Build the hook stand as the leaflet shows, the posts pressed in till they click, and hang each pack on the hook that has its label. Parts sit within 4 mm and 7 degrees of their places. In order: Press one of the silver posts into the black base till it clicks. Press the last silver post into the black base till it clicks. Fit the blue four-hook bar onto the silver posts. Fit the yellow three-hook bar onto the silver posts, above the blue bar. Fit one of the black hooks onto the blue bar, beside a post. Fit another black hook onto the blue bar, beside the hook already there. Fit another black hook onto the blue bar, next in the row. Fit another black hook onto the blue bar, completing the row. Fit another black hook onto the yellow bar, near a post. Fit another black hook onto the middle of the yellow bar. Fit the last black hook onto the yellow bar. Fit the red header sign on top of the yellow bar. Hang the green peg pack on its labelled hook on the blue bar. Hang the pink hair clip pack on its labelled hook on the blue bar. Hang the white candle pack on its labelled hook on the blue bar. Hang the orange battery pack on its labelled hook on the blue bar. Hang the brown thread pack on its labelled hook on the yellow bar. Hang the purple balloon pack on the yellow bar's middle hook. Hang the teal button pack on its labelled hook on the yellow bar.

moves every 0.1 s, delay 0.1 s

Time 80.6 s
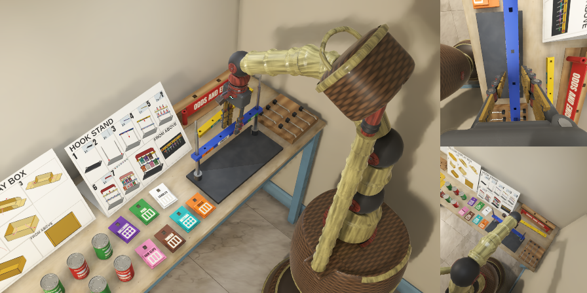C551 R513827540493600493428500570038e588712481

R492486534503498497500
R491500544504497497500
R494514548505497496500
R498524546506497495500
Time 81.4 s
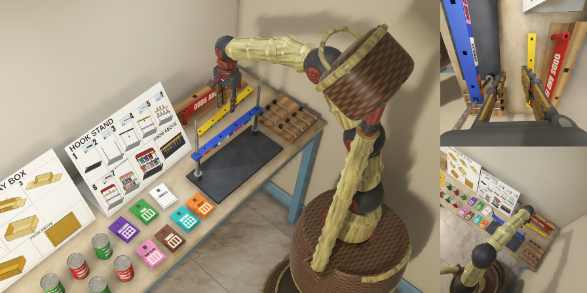C551 R508837573503600502423501564038e571725504

R494534534
R495530530
R496522523
R498515516
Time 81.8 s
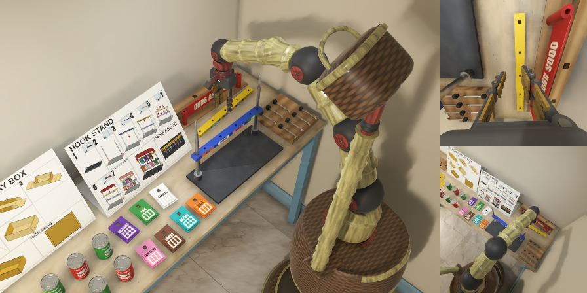C551 R505851587504600503423501564038e565736515

R499508509
hold
R501499500501500500500
hold
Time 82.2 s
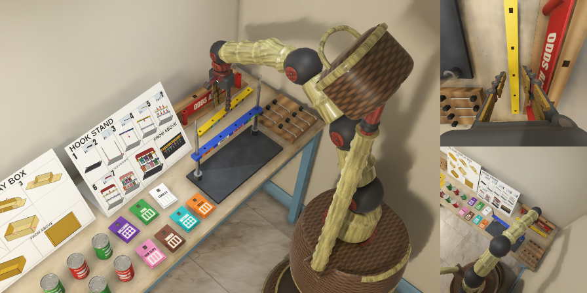C551 R504855591503600504423500564038e564738516

hold
hold
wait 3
R502505500500500500495
R502513500
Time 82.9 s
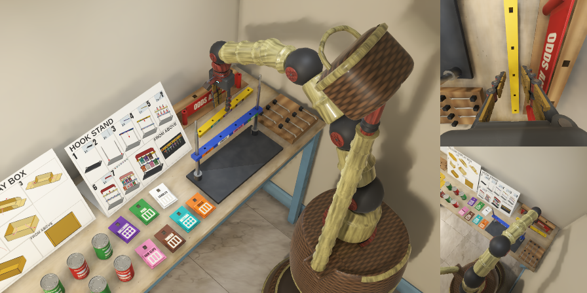C551 R504855591504600504423500564038e564738516

R502519501
R502520501
R502516500
R502511500
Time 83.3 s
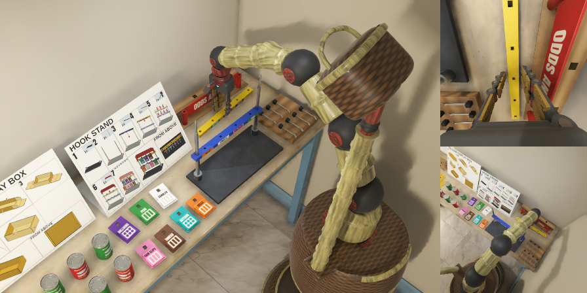C551 R505863591504600504423501564038e562741519

hold
hold
R501498500
hold
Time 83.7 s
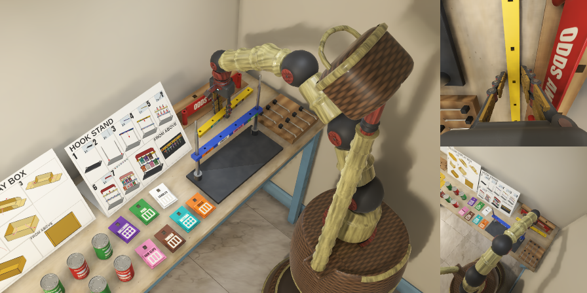C551 R505866591504600504423500564033e561742519

hold
hold
R501498499500500501467
hold
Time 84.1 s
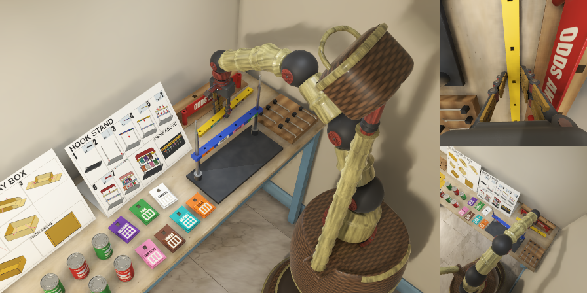C551 R505866591504600504423500564033e561742519

hold
R501498500
hold
hold
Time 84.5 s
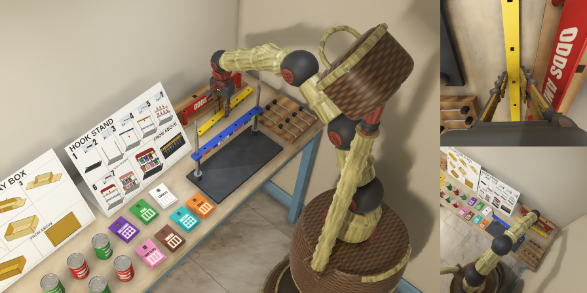C551 R505866591503600504423500564028e562742519

hold
hold
R501497500
R501489500
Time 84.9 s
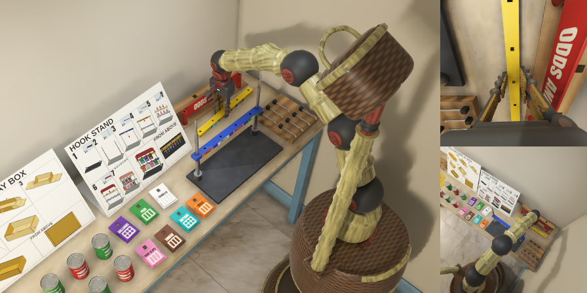C551 R505866591503600504423500564027e562742519

R501479499
R502469497
R502464494
R502458487
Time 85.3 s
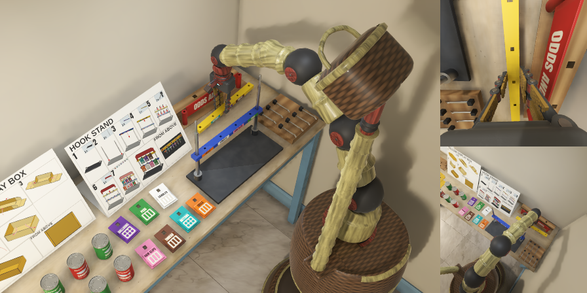C551 R505857591503600504423499564027e563739517

R503454479
R503452474500501499500
R503452472
R503453472
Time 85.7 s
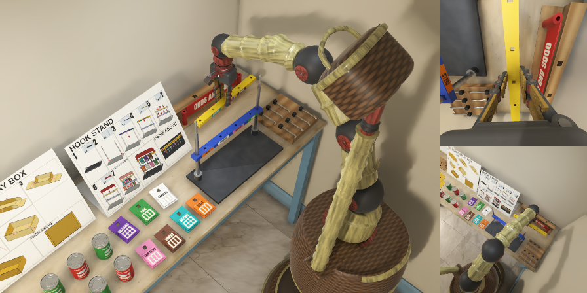C551 R506836580503600505424499565027e570726505

R503453472499501500500
R502453471
R500453470499502500500
R499455468
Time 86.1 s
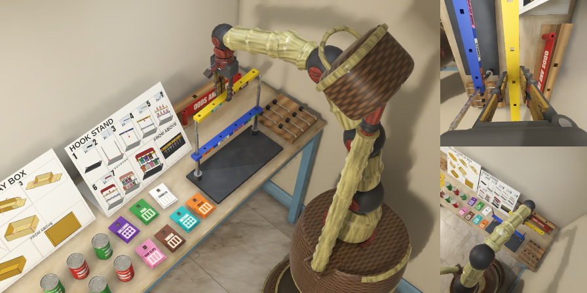C551 R506817568503600504425499566027e576718494

R498456468499502500500
R496456467499503500500
R496456467499503500500
R496457467
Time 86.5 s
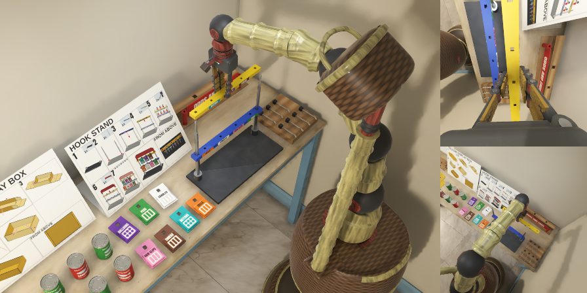C551 R504799554503600504427500569027e582712485

R496457468500501500500
R497462471
R498467476
R498476482
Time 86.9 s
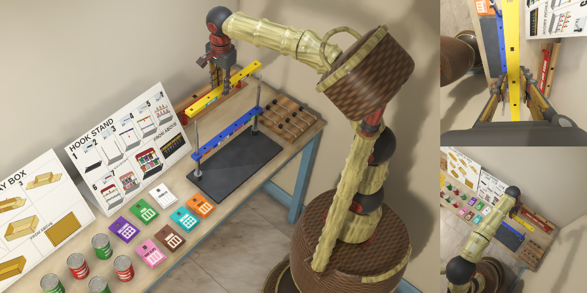C551 R502783542503600504428499569027e586709478

R499484488
R500491494
hold
hold
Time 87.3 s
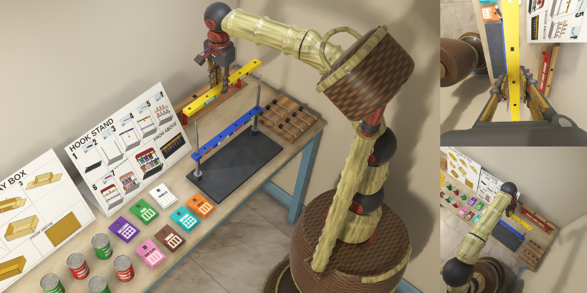C551 R501779539504600504428500569027e586708477

hold
hold
R502498499
hold
hold
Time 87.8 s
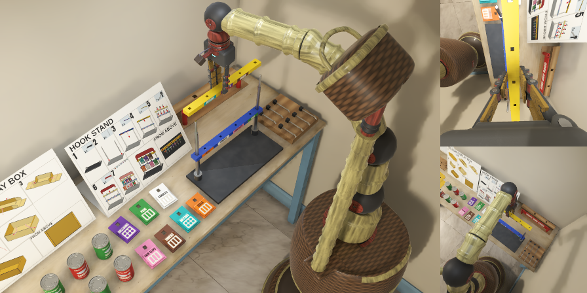C551 R502779539504600504428500569027e586708476

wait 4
R506499495
R510501491
R512503488500501500500
R512504488
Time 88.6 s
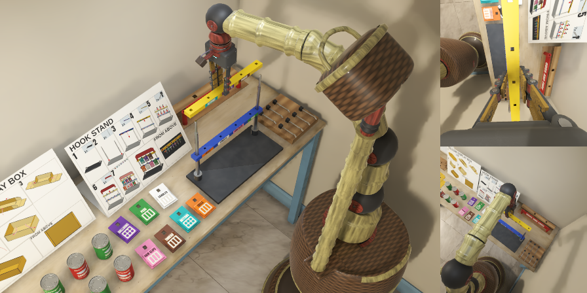C551 R504780536504600504428500569027e589707474

R509506492
R505506496
hold
R502500499
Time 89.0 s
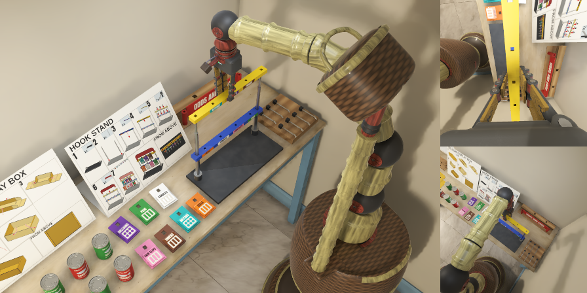C551 R507783533504600504429500570027e591707473

R502498499
hold
hold
R501499500
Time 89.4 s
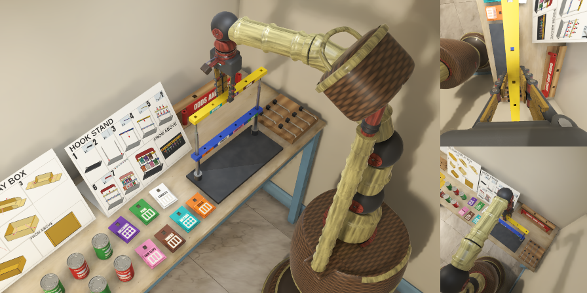C551 R507783533504600504429500570027e591707472

R501501500
R502502500
R502502499
R502502499
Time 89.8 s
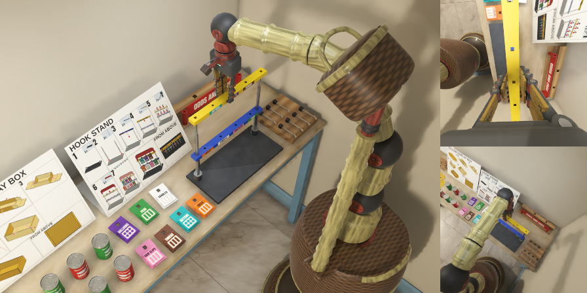C551 R506785533504600504429500570027e591707473

R502502499
R502503500499500500500
R501503500
R501504500
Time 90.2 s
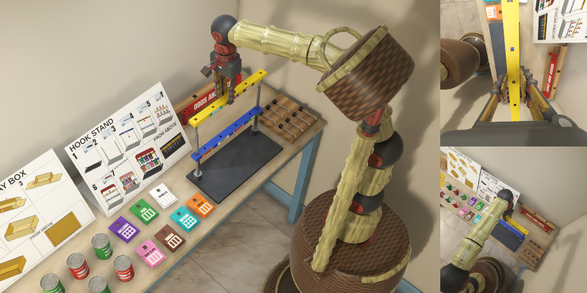C551 R507786533504600503428501570027e591707473

R502504499
R502504499
R502503500
R501504500
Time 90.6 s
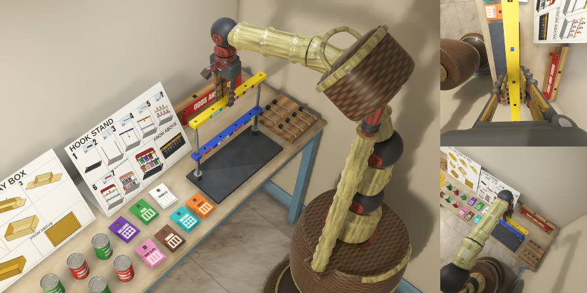C551 R507789533504600503428501570027e591707473

R501504500
R502504499
R502503499
R502503499
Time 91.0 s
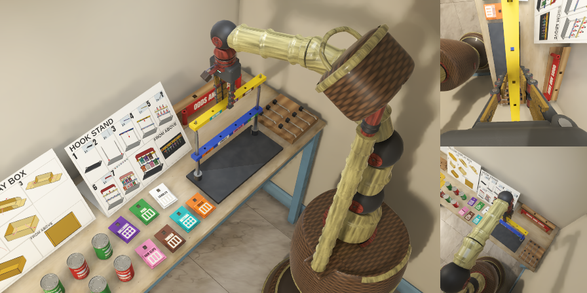C551 R507791533504600503428501570027e591707473

R501503500
R501504500
R501504500
R502504499
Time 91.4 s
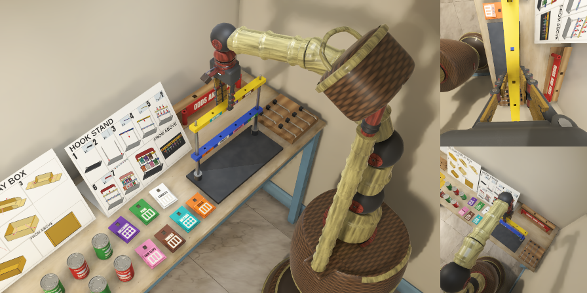C551 R506794533504600503429501570027e590708473

R502503499
R502503499
R501504500
R501504500
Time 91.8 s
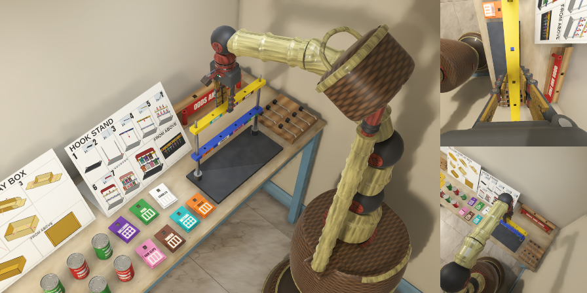C551 R507796533504600503428501570027e590708474

R501504499
R502503499
R502502499
hold
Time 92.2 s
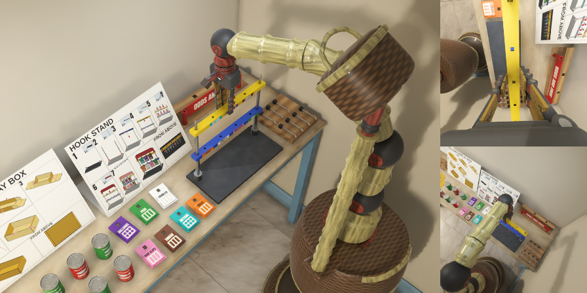C551 R507799533504600503428501570027e590708474

R501499500
hold
hold
R501499499500500500510
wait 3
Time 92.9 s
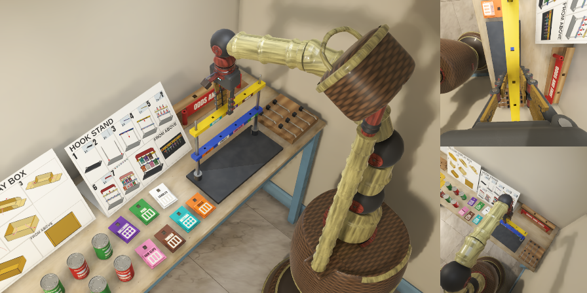C551 R506799533504600503428501570029e589708474

hold
hold
R502493500
R502485500
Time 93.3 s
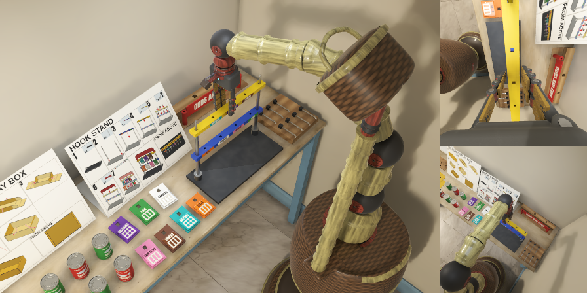C551 R506799533504600503428501570037e590708474

R509478501500497501500
R522477503500492500500
R536482506501488500500
R545490509501484500500
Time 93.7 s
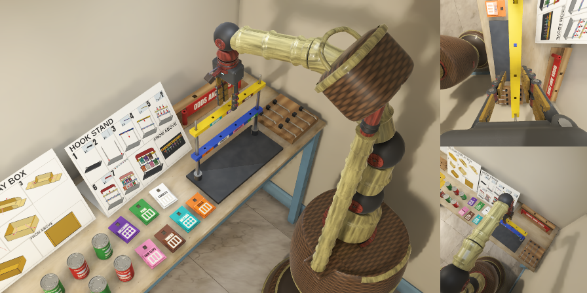C551 R510792534504600503425501566037e593707472

R547496510501482500500
R545502510501481500500
R541507509501482499500
R536512509501482499500
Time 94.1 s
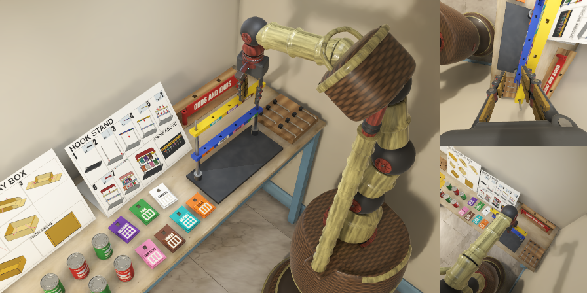C551 R529790538501600505411499545037e605705465

R531517508501482499500
R527522508501481499500
R524525507501481499500
R523526507501482500500
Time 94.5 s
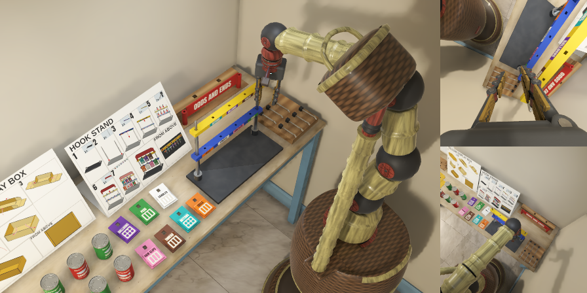C551 R543799542500600507401499516037e611705461

R522527508501482500500
R522528508501482500500
R521529509501482500500
R521530510502481500500
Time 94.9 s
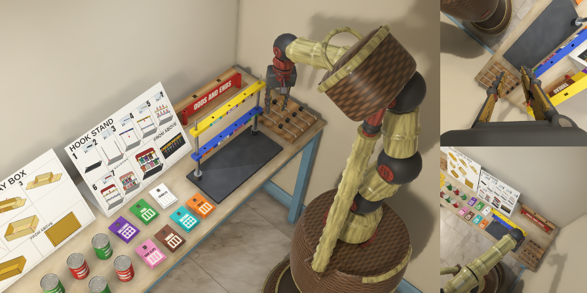C551 R551810545498600507400499492037e611706460

R521531510502481499500
R521532511501482499500
R520533512501482500500
R519534513501482500500
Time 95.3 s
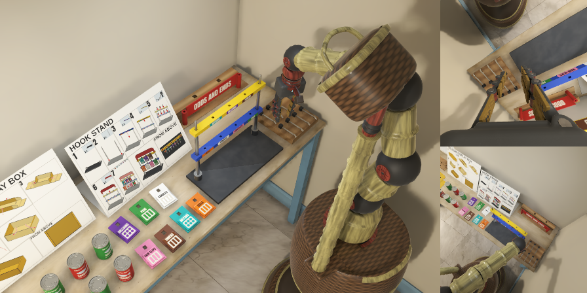C551 R559824549496600508406499465037e610707464

R519535513502482500500
R519535513502482500500
R518532511501483500500
R515528510501485500500
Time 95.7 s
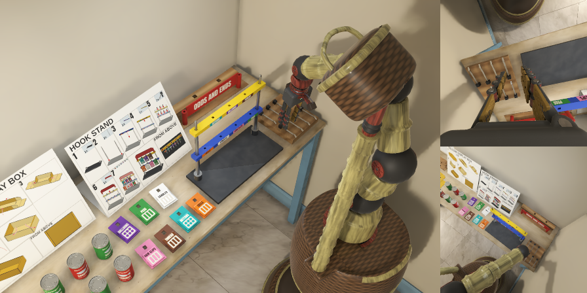C551 R568841556493600507421499439037e606710474

R512522508501488500500
R509515506501492500500
R506508503501495499500
hold
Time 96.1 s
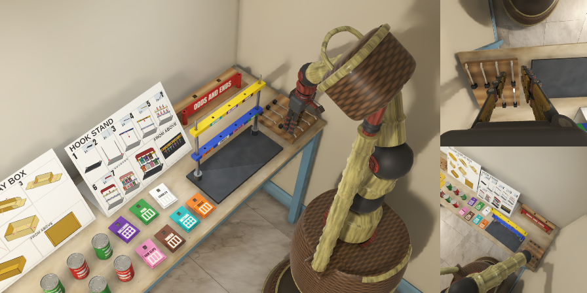C551 R573850559492599506431499427037e605712480

hold
hold
hold
hold
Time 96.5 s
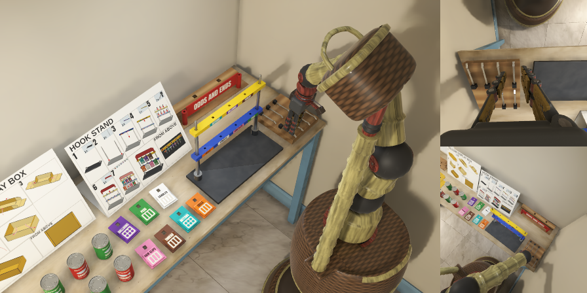C551 R573850559493600507432500427037e605712480

hold
hold
R500499500
hold
R500499499
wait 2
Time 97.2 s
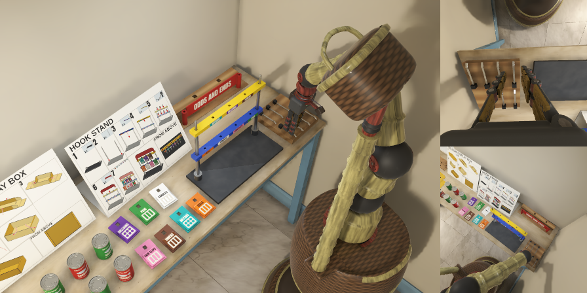C551 R572851559493600507432500427037e605712480

hold
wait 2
R499504501500500501477
R497511503
R497515504
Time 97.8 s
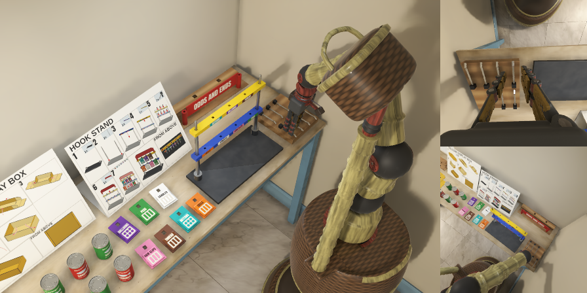C551 R572852559492599507432500427037e605713481

R496515503
R497513501
R498508501501500500500
R500503501
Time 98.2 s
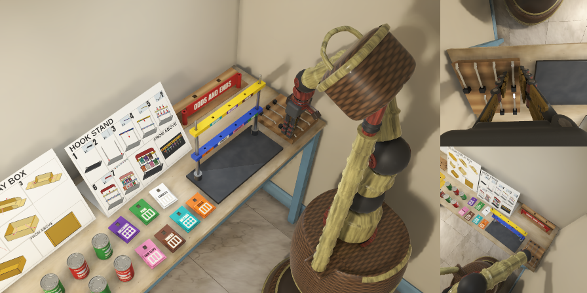C551 R570859561492599507432500427017e602715487

hold
hold
hold
R500499500500500500486
hold
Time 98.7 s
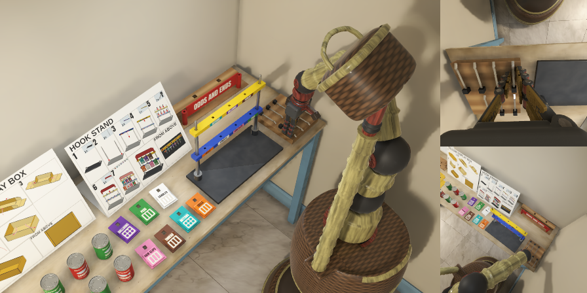C551 R570859561492599507432500427014e602716488

hold
R501498499
hold
hold
